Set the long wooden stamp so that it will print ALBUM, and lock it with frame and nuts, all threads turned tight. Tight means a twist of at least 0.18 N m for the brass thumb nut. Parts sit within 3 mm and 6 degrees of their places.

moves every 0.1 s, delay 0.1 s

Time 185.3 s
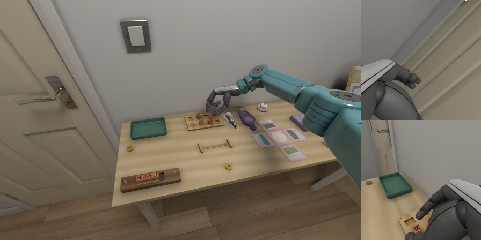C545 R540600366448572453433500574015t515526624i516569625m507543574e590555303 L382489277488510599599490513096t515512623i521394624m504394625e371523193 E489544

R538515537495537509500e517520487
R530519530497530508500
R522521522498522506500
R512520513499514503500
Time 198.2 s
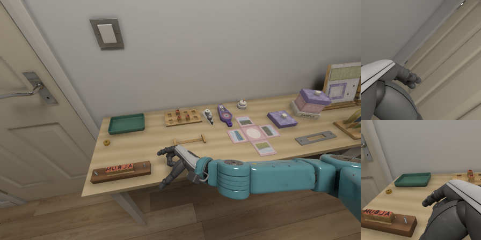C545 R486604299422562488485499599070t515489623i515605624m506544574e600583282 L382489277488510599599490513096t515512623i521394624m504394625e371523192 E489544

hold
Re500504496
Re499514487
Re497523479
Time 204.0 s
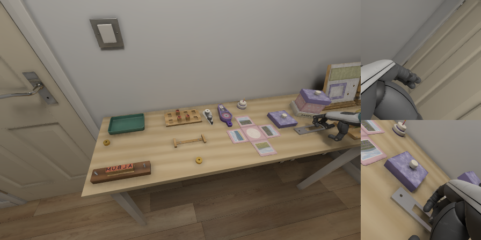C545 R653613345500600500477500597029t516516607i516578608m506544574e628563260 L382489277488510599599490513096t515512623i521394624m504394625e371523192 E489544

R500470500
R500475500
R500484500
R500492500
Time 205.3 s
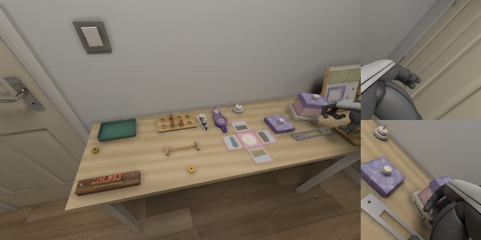C545 R653603344500600500477500597029t516516607i516578608m506544574e629557258 L382489277488510599599490513096t515512623i521394624m504394625e370523192 E489544

hold
hold
R499498499
hold
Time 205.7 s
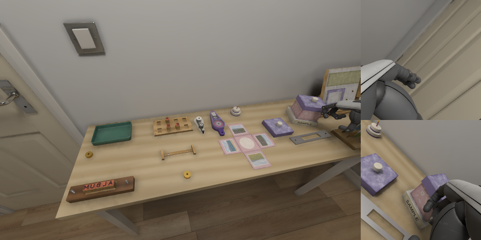C544 R653602345500600500477500597029t516516607i516578608m506544574e630557259 L382489277488510599599490513096t515512623i521394624m504394625e371523193 E489544

hold
hold
hold
R493501501
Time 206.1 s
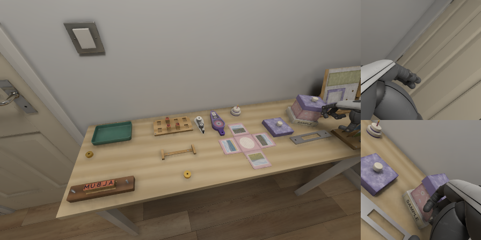C545 R653602345500600500477500597029t516516607i516578608m506544574e630557259 L382489277488510599599490513096t515512623i521394624m504394625e371523192 E489544

R487504503
R487515503
R491525502
R495529501
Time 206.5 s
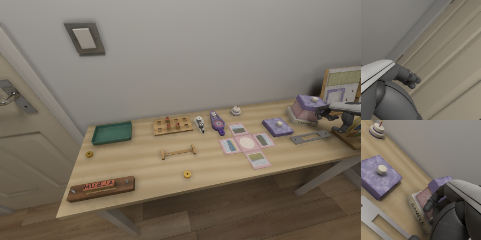C545 R649608345500600500477500597029t516516607i516578608m506544574e629561258 L382489277488510599599490513096t515512623i521394624m504394625e371523192 E489544

R498525501
R499518500
R500513500500501500500
R500507500
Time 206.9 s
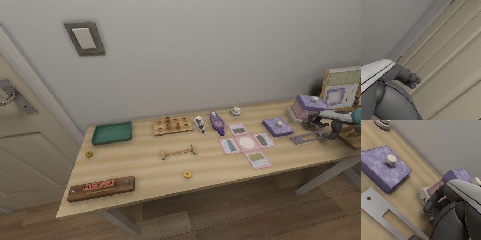C545 R648616346500600500477500597029t516516607i516578608m506544574e627565258 L382489277488510599599490513096t515512623i521394624m504394625e371523192 E489544

R500502500
hold
hold
hold
R498508500
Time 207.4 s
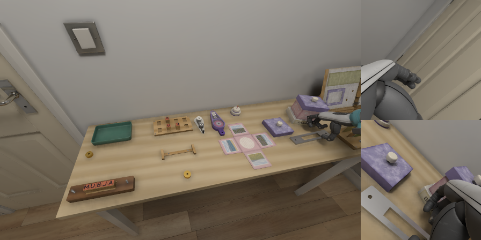C545 R648617346500600500478500597029t516516607i516578608m506544574e627565258 L382489277488510599599490513096t515512623i521394624m504394625e371523192 E489544

R497515500
R497518499
R497516500501500499500
R498513500
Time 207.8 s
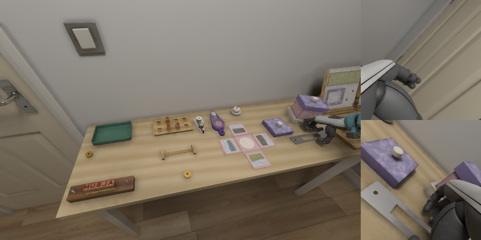C545 R647624346500600500478500597029t516516607i516578608m506544574e626569258 L382489277488510599599490513096t515512623i521394624m504394625e371523192 E489544

R500509500
R500506500
hold
hold
hold
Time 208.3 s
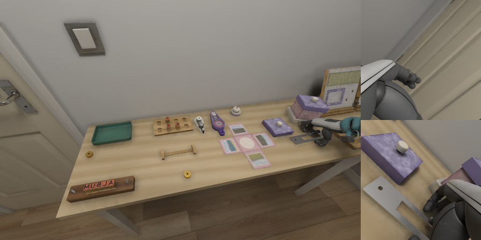C545 R647626346501600501478499597029t516516607i516578608m506544574e625570258 L382489277488510599599490513096t515512623i521394624m504394625e371523192 E489544

Rt501505500i501495500
R500501499
Ri501495500
R500501500t500503500i500495500
Ri500495500
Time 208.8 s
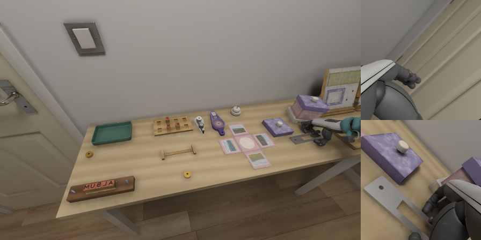C545 R647626346501600501478499597022t517521607i517572608m506544574e625570258 L382489277488510599599490513096t515512623i521394624m504394625e371523192 E489544

Rt500501500i500495500
Rt500500499i500499499
Rt500503498i501496498m500500498
Rt500504498m500500497
Rt500506499i501494499m500500497
Rm500500497
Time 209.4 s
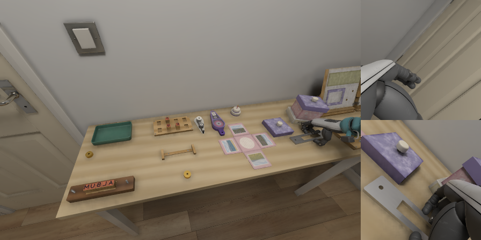C545 R647626346501600501478500597020t517522606i517570607m506544572e625570258 L382489277488510599599490513096t515512623i521394624m504394625e371523192 E489544

Rt500506498i501492498m500500497
Rt500507498m500500497
hold
R500498500t500508498i501491497m500500497
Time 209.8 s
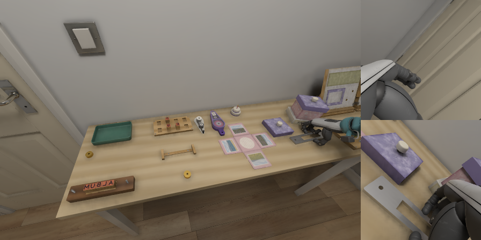C545 R647626346501600501478499597020t517522607i517570608m506544568e625570258 L382489277488510599599490513096t515512623i521394624m504394625e371523192 E489544

R500494500
R500487500
R500482500t501509497m500500497
R500479500
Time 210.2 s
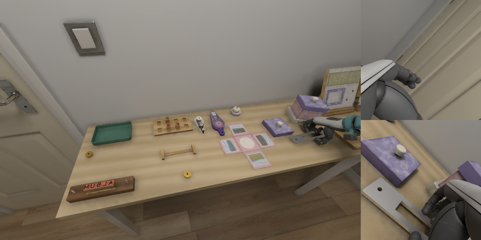C545 R647621345501600501478500597020t517522607i517570608m506544565e627568257 L382489277488510599599490513096t515512623i521394624m504394625e371523192 E489544

R500478500
R500480500m500501499
R500485500
R500491500
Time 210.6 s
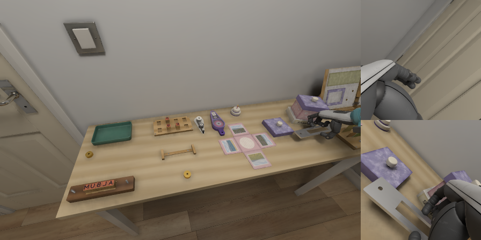C545 R647613345501600501478500597021t517522607i517570608m506545563e628564256 L382489277488510599599490513096t515512623i521394624m504394625e371523192 E489544

hold
hold
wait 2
R500499500
R500496500e500496501 L500496499e500497499
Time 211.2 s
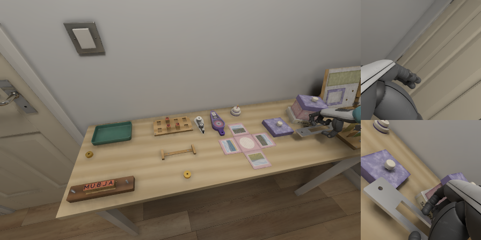C545 R647612345501600501478500597021t517522607i517570608m506545563e629564256 L382489277488510599599490513096t515512623i521394624m504394625e371523192 E489544

R500490500e498493501 L500490498e501490498
R500483500e497490501 L500484498e501483496
R500478499e497486501 L501479498e503476493
R500474500e498483501 L501475499e505470490
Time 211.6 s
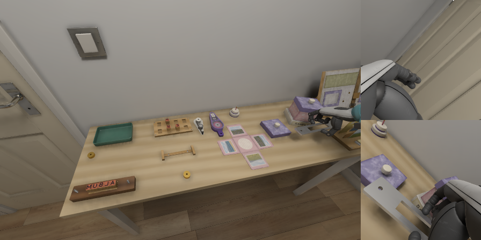C545 R646611348500600501478499597021t517522607i517570608m506545563e627565259 L382488278488510599599490513096t515512623i521394624m504394625e371521193 E489544

R500476500e498483501 L500476500e504472491
R500482500e497484501 L500481500501500500500e502478495
R500482500e497483501 L500482500e501479496
R500479500e497482501 L500481500e501477496
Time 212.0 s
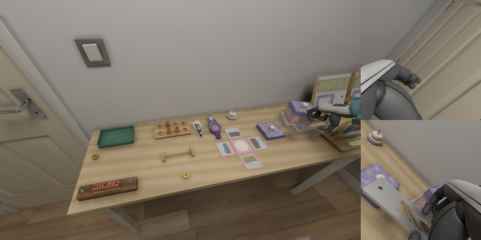C545 R646610351500600501478499597021t517522607i517570608m506545563e626566262 L382487281488509599599490513096t515512623i521394624m504394625e372519193 E489544

R500479500e497481501 L500479500e502475495
R500480500e497481501 L500479500e502475495
R500480500e497481501 L500479501e502476496
R500479500e497481501 L499480501e501476497
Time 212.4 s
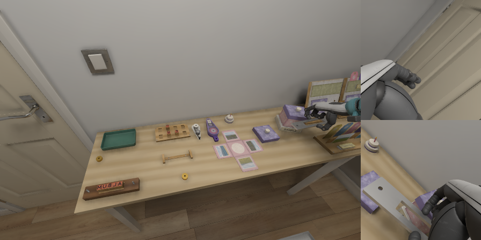C545 R645610354501600501478499597021t517522607i517570608m506545563e624567266 L381487285488509599599490513096t515512623i521394624m504394625e372517193 E489544

R499479500e497480502 L499479500e501476496
R500477500e497479502 L500478500e502474496
R500478500e497479502 L500478501499500500500e502474497
R500479500e497480502 L500479501e501476498
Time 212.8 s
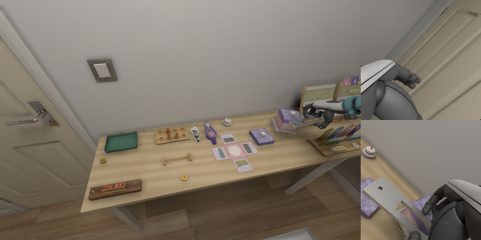C545 R645611356501600501478499597021t517522607i517570608m506545563e622568269 L380487287488509599599490513096t515512623i521394624m504394625e373515195 E489544

R500482500e496481502 L500482501e500479499
R500486500e496482503 L500486501e498484500
R500492500e496489502 L500492501e498491501
hold
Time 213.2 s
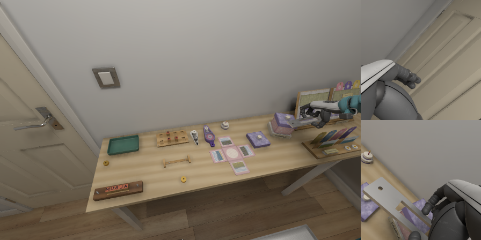C545 R644613358501600501478499597021t517522607i517570608m506545563e620569272 L380490290488510599599490513096t515512623i521394624m504394625e372516197 E489544

hold
hold
R500498500
hold
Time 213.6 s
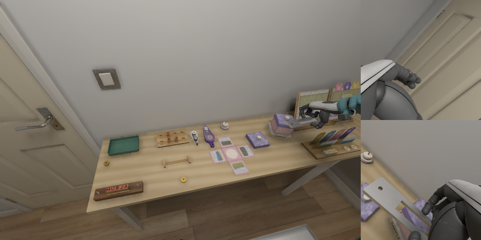C545 R644613358501600501478500597021t517522607i517570608m506545563e620569272 L380490290488510599599490513096t515512623i521394624m504394625e372516197 E489544

B500502500
B500509500
B500521500
L496501499 B499534500
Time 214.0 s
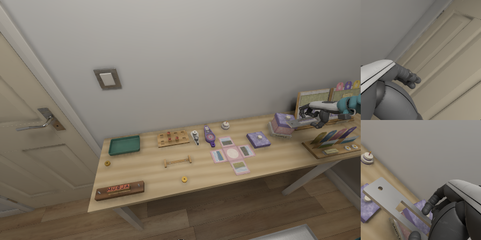C545 R644614358500600500478500597021t517522607i517570608m506545563e619569272 L380489290488510599599490513096t515512623i521394624m504394625e370516196 E489544

B499544499
B499552499
B500558499
B500562500
